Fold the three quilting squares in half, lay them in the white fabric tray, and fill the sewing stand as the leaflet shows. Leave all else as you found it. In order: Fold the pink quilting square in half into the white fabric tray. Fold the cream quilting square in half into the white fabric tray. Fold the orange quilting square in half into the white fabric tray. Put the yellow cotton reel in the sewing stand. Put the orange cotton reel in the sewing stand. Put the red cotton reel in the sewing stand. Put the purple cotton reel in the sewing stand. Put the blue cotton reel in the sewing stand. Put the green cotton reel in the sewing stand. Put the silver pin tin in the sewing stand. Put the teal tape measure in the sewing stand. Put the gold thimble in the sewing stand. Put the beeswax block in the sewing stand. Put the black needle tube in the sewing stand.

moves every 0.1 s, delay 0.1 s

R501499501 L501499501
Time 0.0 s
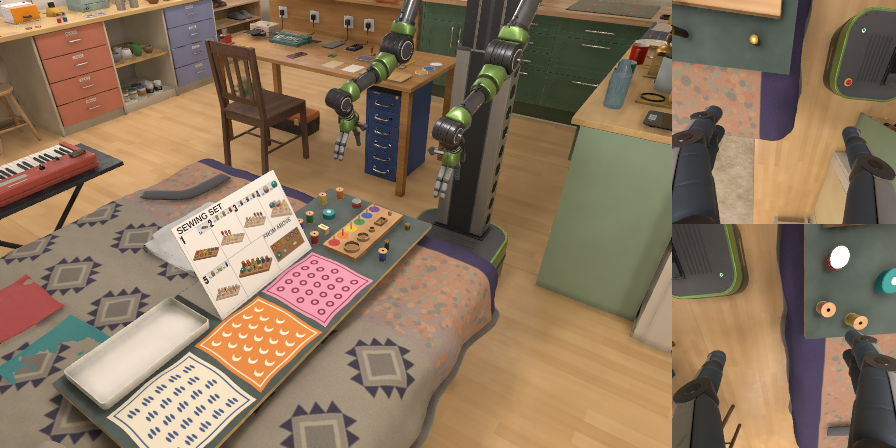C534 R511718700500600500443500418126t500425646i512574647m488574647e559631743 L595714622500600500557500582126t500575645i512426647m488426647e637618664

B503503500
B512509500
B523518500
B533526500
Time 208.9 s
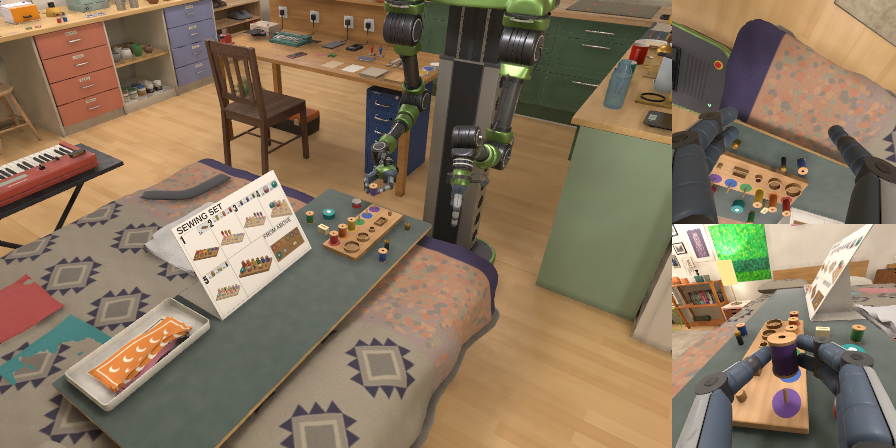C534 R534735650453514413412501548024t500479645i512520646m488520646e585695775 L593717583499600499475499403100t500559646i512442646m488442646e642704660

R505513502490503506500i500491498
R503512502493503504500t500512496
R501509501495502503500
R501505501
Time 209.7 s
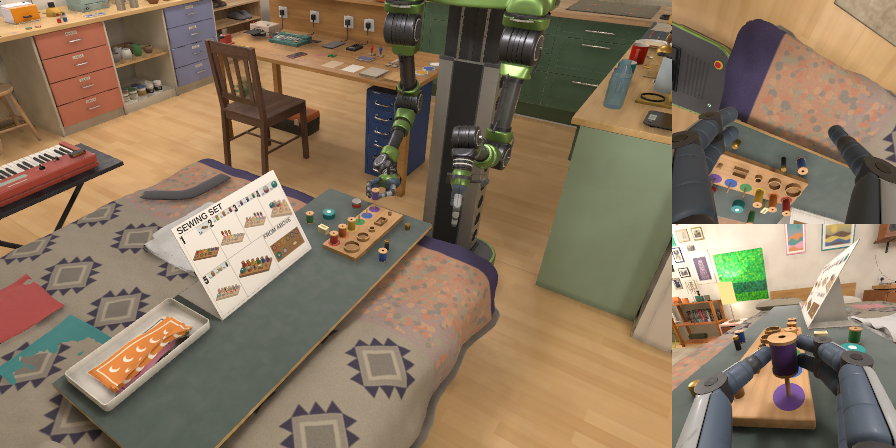C534 R535740650449500414414500551024t500479645i512520646m488520646e579696775 L593717583499600499475499403100t500559646i512442646m488442646e642704660

R500502499t500513496i500490497m500489497
R499503498t500514495m500488496
R499505498
R499506499
R500506500
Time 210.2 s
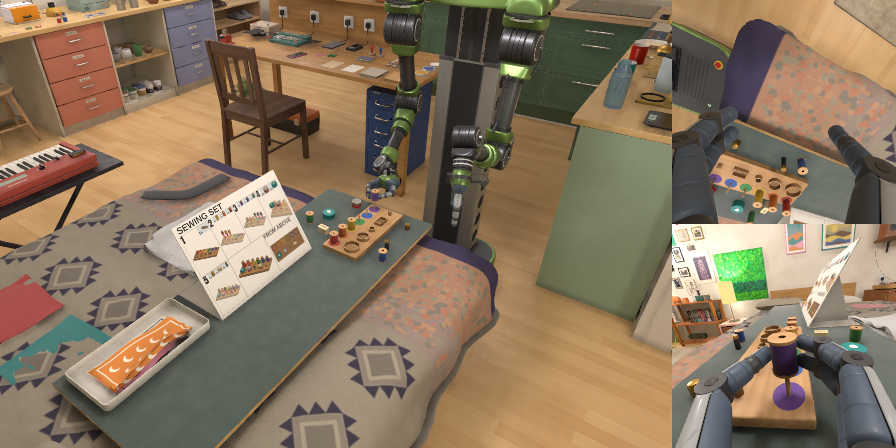C534 R535741650449500414414500551024t500479645i512520646m488520646e579697774 L593717583499600499475499403100t500559646i512442646m488442646e642704660

R500505500
R500504501i500489497
R500504501
R501505501
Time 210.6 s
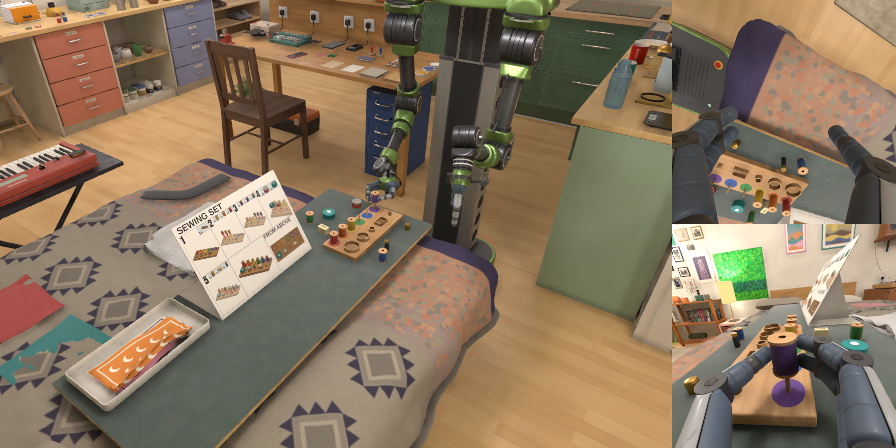C534 R535743649449500414414500551024t500479645i512520646m488520646e578697773 L593717583499600499475499403100t500559646i512442646m488442646e642704660

R501506501
R501506501
R500505501
R500503500
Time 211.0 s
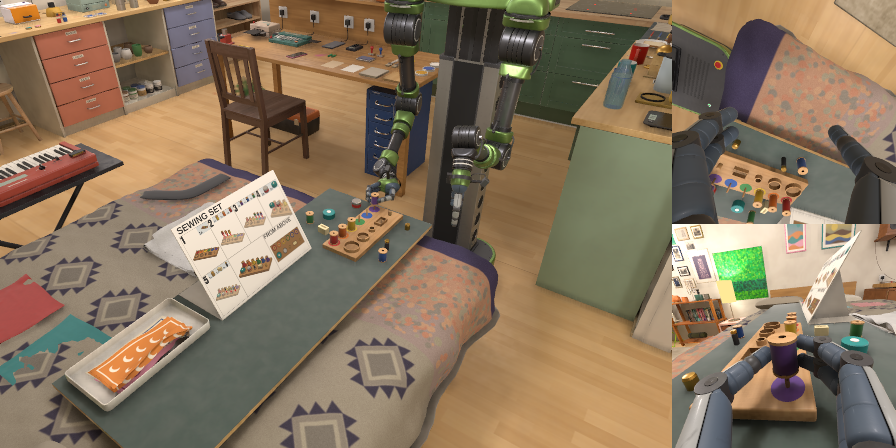C534 R535745650449500414414500551024t500479645i512520646m488520646e578698772 L593717583499600499475499403100t500559646i512442646m488442646e642704660

hold
hold
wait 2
R501501501
R501503501
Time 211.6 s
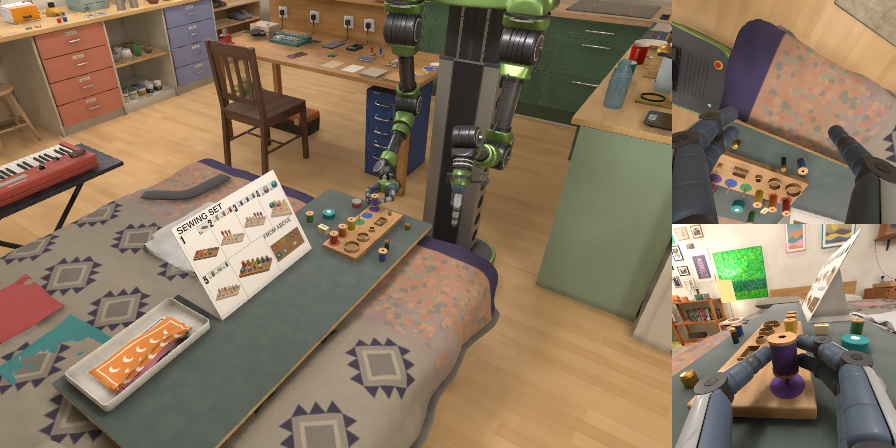C534 R535746650449500414414500551024t500479645i512520646m488520646e578698772 L593717583499600499475499403100t500559646i512442646m488442646e642704660

R501505501
R500506501
R500507500
R500507501
